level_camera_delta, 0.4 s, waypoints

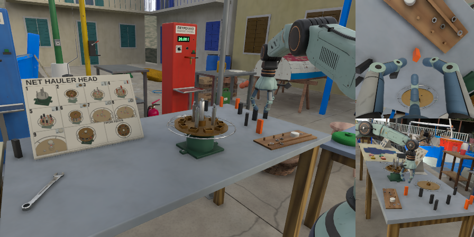R 407 278 1031, 0 100 -1, -82 0 -57, 40, tips 0 -28 146, 24 14 146, -24 14 146. Base. Camera 403, 1 31 95, 100 -2 0

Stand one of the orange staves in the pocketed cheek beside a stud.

R501557502500499500501t500500500i500500500m500500500
